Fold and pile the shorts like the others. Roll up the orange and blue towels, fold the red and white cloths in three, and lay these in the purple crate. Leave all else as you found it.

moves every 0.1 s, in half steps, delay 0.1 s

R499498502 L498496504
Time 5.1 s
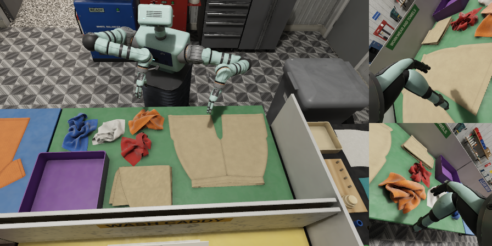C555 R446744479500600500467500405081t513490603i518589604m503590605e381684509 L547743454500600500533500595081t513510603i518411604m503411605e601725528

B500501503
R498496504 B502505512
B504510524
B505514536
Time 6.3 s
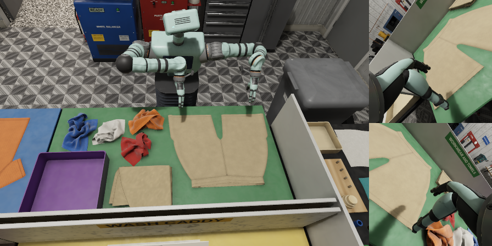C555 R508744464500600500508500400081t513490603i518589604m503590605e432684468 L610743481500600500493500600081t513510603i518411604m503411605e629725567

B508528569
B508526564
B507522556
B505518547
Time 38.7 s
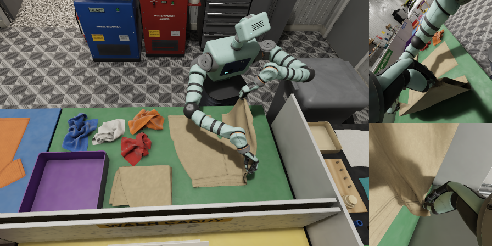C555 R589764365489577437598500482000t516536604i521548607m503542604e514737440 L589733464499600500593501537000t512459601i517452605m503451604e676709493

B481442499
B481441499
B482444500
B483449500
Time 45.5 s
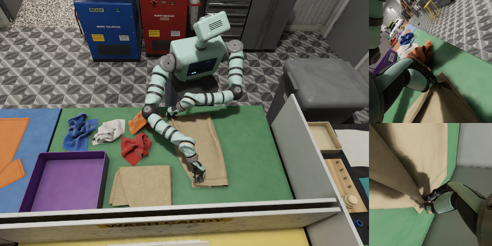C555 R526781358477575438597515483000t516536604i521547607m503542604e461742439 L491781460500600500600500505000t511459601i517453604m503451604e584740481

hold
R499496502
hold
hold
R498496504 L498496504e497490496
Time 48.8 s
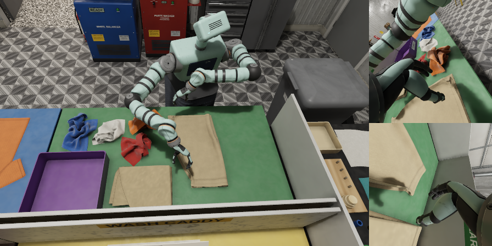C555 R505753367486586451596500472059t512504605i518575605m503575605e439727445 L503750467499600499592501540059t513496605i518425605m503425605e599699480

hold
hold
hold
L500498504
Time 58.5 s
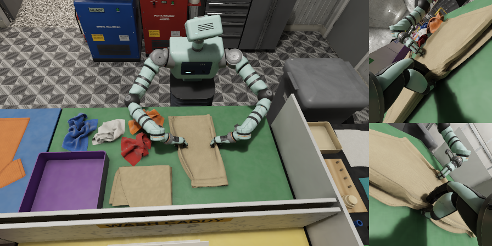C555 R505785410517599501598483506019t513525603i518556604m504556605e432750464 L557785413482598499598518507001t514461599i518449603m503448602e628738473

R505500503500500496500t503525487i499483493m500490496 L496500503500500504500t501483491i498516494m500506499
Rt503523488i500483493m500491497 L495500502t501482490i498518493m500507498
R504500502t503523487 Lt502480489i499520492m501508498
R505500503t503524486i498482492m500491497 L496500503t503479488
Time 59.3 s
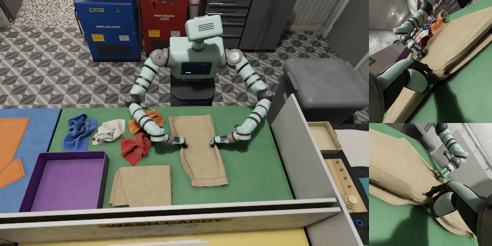C555 R507785410521598501598479506001t513535602i523547603m503551604e433751464 L556785413479598499598521507000t514460600i521450604m504450603e628739473

Rt505527484i499481491 Lt504477486i496521490m501510496
Rt507528483i501479490m500488495 Li497522490
Rt507529483
R501502503
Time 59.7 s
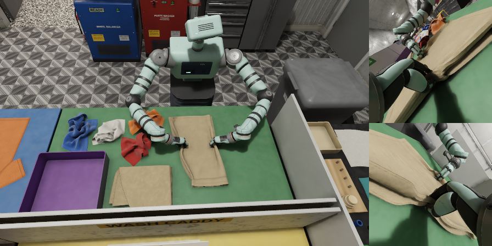C555 R507785410521598501598479506001t511535602i516548604m503550604e433751464 L556785413479598499598521507000t513460600i519449605m504451604e628739473

hold
L499502502i498522489
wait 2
R499490502500500504500 L499490502500500496500
R500478500500500509500 L499478502500500491500
R502466501499500513500 L497466501500500487500t505476485i499523489m500510495
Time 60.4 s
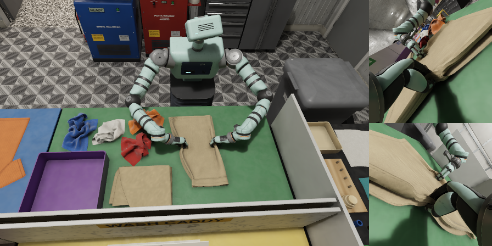C555 R507784410520598501598480506001t511535602i517548604m502549605e433751464 L556784413480598499598520507000t512460601i518449605m504451604e628738473

R501458503498500514500m502488494 L499458502501500485500
R501454503499500517500 L498454504501500483500
R502452501500500518500 L499452502501500483500e486452482
R502450501498500514500 L499450502499500484500
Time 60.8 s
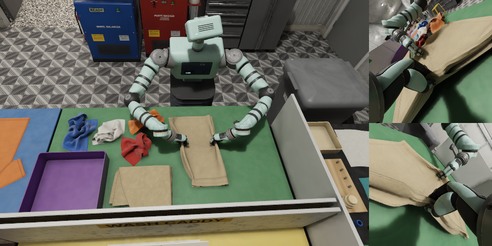C555 R507777410509600500599491506001t511534603i517547604m504549605e433743461 L556776413491600499599509507000t512460601i517450605m504451604e627730470

R500448500495500511500t506530482 L497448501497500488500
R499448502490500506500 L499448502492500494500
R499448502488500501500 L502448501488500497500
R501448503489500499500 L501448503487500499500
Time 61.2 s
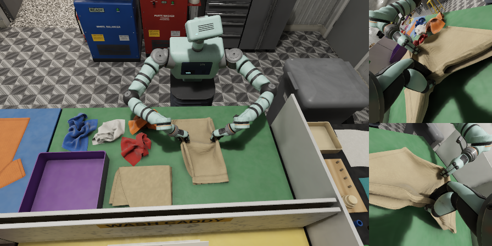C555 R507766409500600496600500506001t511534603i517547604m504549605e433735458 L556766413500600496600500507000t512460601i517450605m504451604e626721469

R499450502489500499500 L499450502489500499500
R499454502489500499500 L500454500489500499500
R499460502489500499500 L500460500491500500500
R500464500491500500500 L502464501493500501500
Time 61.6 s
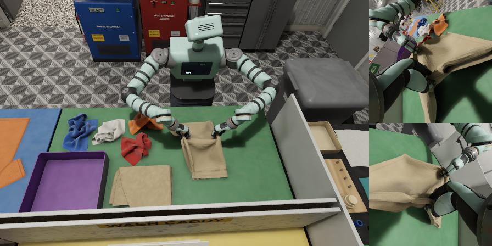C555 R507756409501599488600500506001t511534603i517547604m504549605e432730458 L556756412501599487600500507000t512461601i517450605m504451604e628716470

R500470500494500499500 L501470503493500501500
R499482502 L499482502
L499492502498500499500
hold
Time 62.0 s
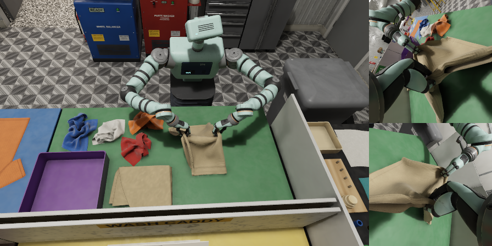C555 R507750409501599483600500506001t511534603i517547604m504549605e431728458 L556750412501599483600500507000t512461601i517450605m504451604e629714471

hold
hold
hold
L503496504
hold
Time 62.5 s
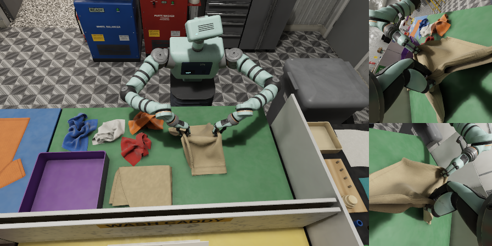C555 R507750409501599483600500506001t511534603i517547604m504549605e431728458 L556750412501598483600500507000t512461601i517450605m504451604e629713471

hold
hold
R501482503496500500500 L498484504496500500500
R501468503491500500500 L498470504492500498500
R498460504489500499500 L501460503491500500500
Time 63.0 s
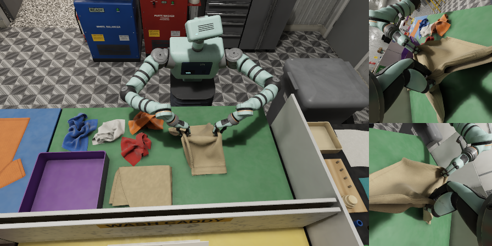C555 R507749408501598482600500506001t511534603i517547604m504549605e431727458 L556749412501598481600500507000t512461601i517450605m504451604e629713471

R498458504489500499500 L501458503489500499500
R500454500489500499500 L499454502487500499500e497476501
R501452498487500499500 L500450500487500499500e500474504
R501450498485500499500 L501450498487500500500
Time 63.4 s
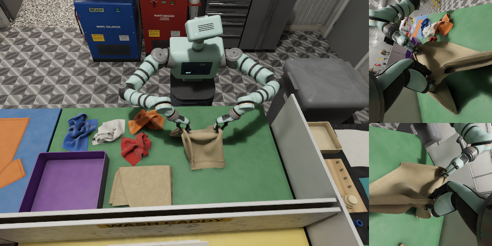C555 R507741408502596474600500506001t511534603i517547604m504549605e430723458 L556740411502596474600500507000t512461601i517450605m504451604e630708472

R500448496485500499500 L500450496485500499500
R501448494485500499500 L501450494485500499500
R501452494485500499500 L502452492483500499500
R502454492480500500500 L502454490481500498500
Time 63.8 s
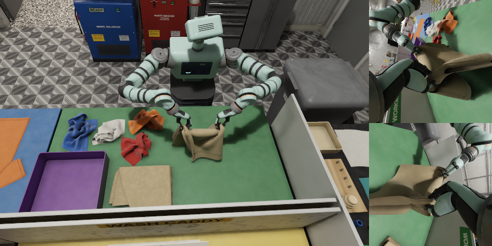C555 R507730406502593463600500506001t511534603i517547604m504549605e430719458 L556730409502593463600500507000t512461601i517450605m504451604e630704473

R501456489478500499500 L501456489478500499500
R499458484477500498500 L501458485476500500500
R499460478474500499500 L501458478474500499500
R502462472474500499500 L503462470475500497500
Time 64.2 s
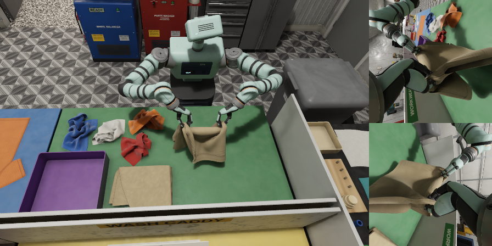C555 R507721402503586449600500507001t511534603i517547604m504549605e431716458 L556720406503586449600500507000t512461601i517450605m504451604e631702474

R503464466477500498500 L501464465477500498500
R503466461477500498500 L502466463477500498500
R501468461476500500500 L503468461476500500500
R503472461478500499500 L503472461476500500500
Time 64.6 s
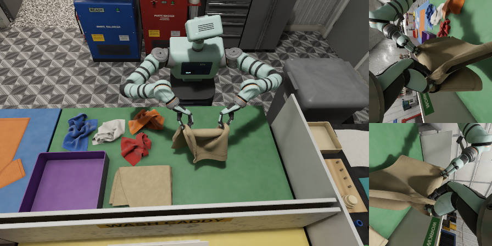C555 R508713394505576435600500507001t511534603i517547604m504549605e433716456 L557713397505576435600500507000t512461601i517450605m504451604e629701473

R503474461478500499500 L504474460478500499500
R503478461480500500500 L503478461481500498500
R502482463483502499500 L502482463483500499500
R502484468483502499500 L502484468485498499500
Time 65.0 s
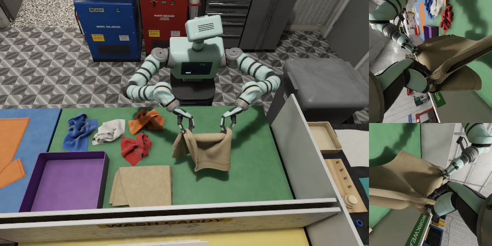C555 R508708384505565424600500507001t511534603i517547604m504549605e437716454 L558708387505565424600500506000t512461601i517450605m504451604e626703470

R501486474485500499500 L501486474487498500500e488506492
R501490487 L500490487491500500500e490502493
Le496502498
L500496504498500499500
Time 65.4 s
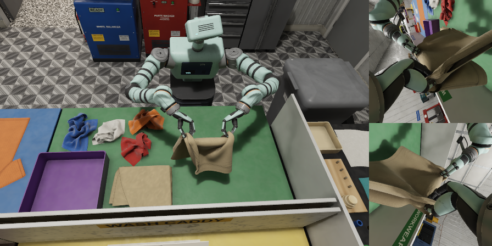C555 R509706378505558418600500507001t511534603i517547604m504549605e440717453 L558705381505558419600500507000t512461601i517450605m504452604e623703468

hold
R498496504
hold
R498496504
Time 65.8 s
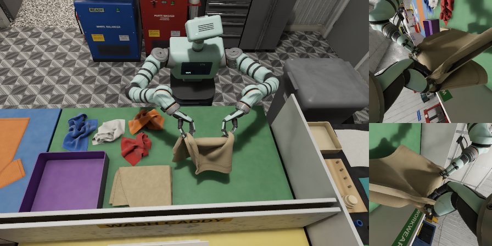C555 R509706378505557418600500507001t511534603i517547604m504549605e440717453 L558705381506557418600500507000t512461601i517450605m504452604e624703469

hold
hold
hold
hold
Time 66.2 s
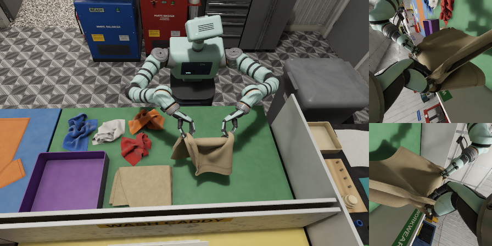C555 R509706378505557418600500507001t511534603i517547604m504549605e440717453 L558705381506557418600500507000t512461601i517450605m504452604e624703469

hold
hold
hold
hold
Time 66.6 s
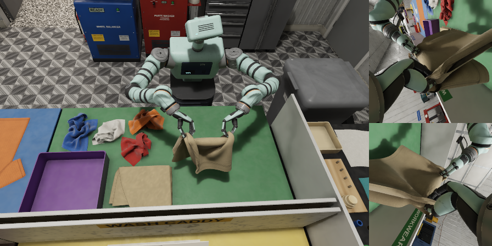C555 R509706378505557418600500507001t511534603i517547604m504549605e440717453 L558705381506557418600500507000t512461601i517450605m504452604e624703469

hold
hold
hold
B500498500
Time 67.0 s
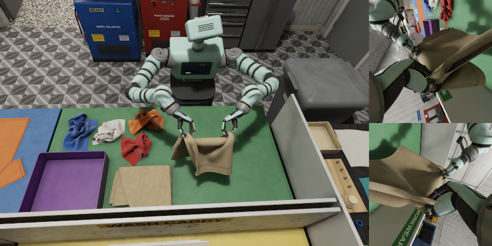C555 R509706378505557418600500507001t511534603i517547604m504549605e440717453 L558705381506557418600500507000t512461601i517450605m504452604e624703469

B500491500
B501480500
R489496504 B501468500
B502458500
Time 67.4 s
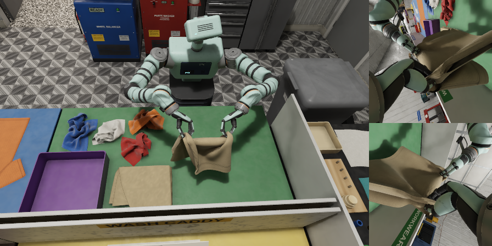C555 R508705378505557418600501507001t511534603i517547604m504549605e436717453 L557706381505557418600500507000t512461601i517450605m504452604e619703468

B502449500
B502442500
B502438501
B502437501
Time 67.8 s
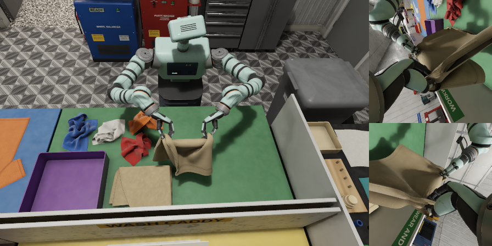C555 R483706375505557418600500507001t511534603i517547604m504549605e414717451 L532706378506558418600500507000t512461601i517450605m504452604e598703466

B502437500
B502439500
B502444500
B502451500
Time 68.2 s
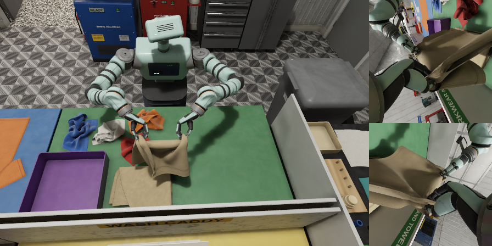C555 R456705372506557418600500507001t511534603i517547604m504549605e387717448 L505705376506557418600500507000t512461601i517450605m504451604e571703464

B502460500
B501471500
B501482500
hold
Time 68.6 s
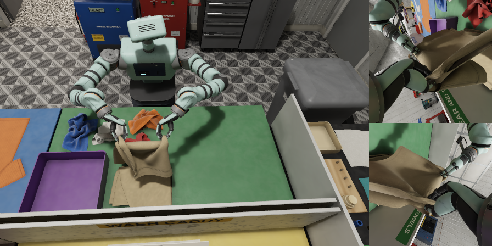C555 R437706370506557418600500507001t511534603i517547604m504549605e369717446 L486705374506558418600499507000t512461601i517450605m504451604e553703462

hold
hold
hold
hold
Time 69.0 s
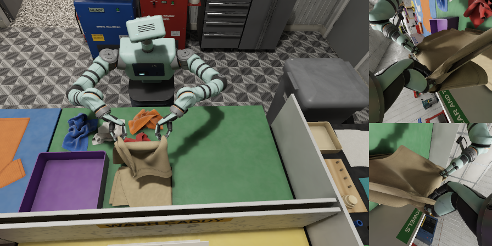C555 R437705370506557418600500507001t511534603i517547604m504549605e367717445 L486706373506557418600500507000t512461601i517450605m504452604e551703461

hold
hold
hold
hold
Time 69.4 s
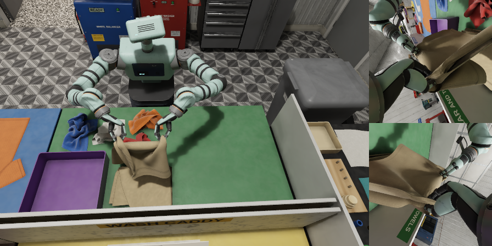C555 R436705370506557418600500507001t511534603i517547604m504549605e367717446 L485705373506557418600500507000t512461601i517450605m504451604e551703461

hold
R498494504 L498494504
Re505504494 Le496508494
R500494504e504510491 L500494504e495512491
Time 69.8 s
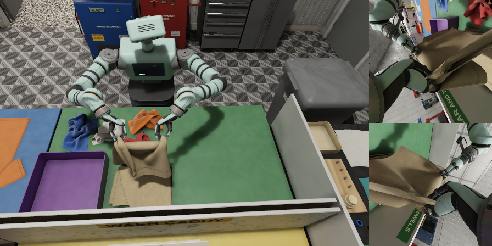C555 R436705370506557418600500507001t511534603i517547604m504549605e367717446 L486705373506557418600500507000t512461601i517450605m504451604e551703461

R500494504e506512487 Le496516489
Re507512486 L501490503e494518489
R500492504e508516484 Le496522485
Re509518482 Le494524484
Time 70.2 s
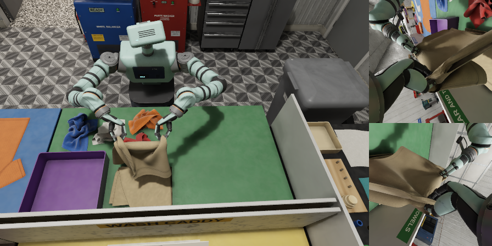C555 R436705370506558418600500507001t511534603i517547604m504549605e368720443 L486705373506558418600500507000t512461601i517450605m504452604e551706460

Re509520480 L499492506e494526484
Re509520480 Le493528481
Re510522478 Le491530481
Re513522477 Le490530480
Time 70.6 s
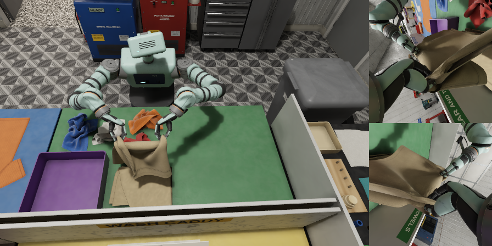C555 R436705370506558418600500507001t511534603i517547604m504549605e369724440 L486705374506558419600500507000t512461601i517450605m504452604e550711457

Re515524478 L500494504e488532479
Re514522480 Le488530479
Re513520482 Le487528481
R500496504e515520483 L498496504e487528481
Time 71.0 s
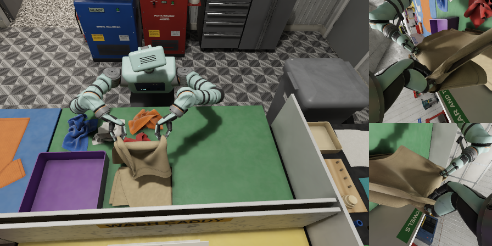C555 R436705370506558418600500507001t511534603i517547604m504549605e371728435 L486705374506558418600500507000t512461601i517450605m504452604e549717453

Re513518486 Le488522483
R500496504e511514490 L500496504e489518486
R498500504e510516489 L500500504e491518487
Re508512493 Le493512492
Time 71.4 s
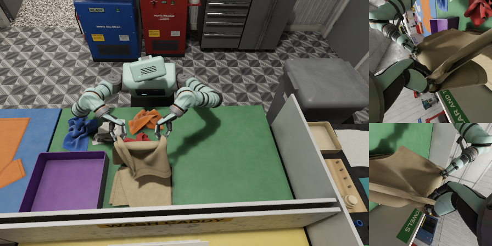C555 R436705370506557418600500507001t511534603i517547604m504549605e373731433 L486705374506558418600500507000t512461601i517450605m504452604e547722450

hold
hold
hold
hold
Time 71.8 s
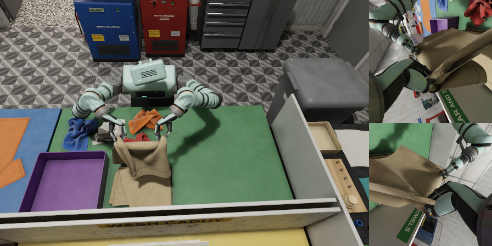C555 R436705370506557418600500507001t511534603i517547604m504549605e373732432 L486705373506557418600500507000t512461601i517450605m504452604e547722449

hold
hold
hold
hold
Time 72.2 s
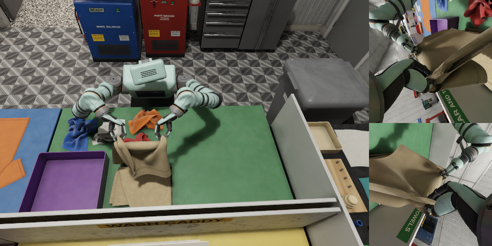C555 R436705370506557418600500507001t511534603i517547604m504549605e373732432 L486705373506557418600500507000t512461601i517450605m504452604e547723449

hold
hold
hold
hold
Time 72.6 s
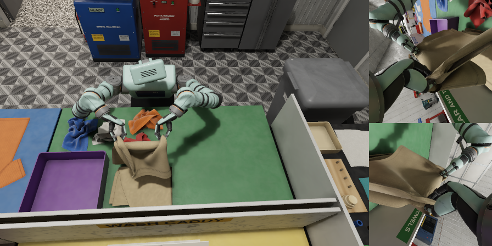C555 R436705370506557418600500507001t511534603i517547604m504549605e373732432 L486705374506557418600500507000t512461601i517450605m504452604e547722449

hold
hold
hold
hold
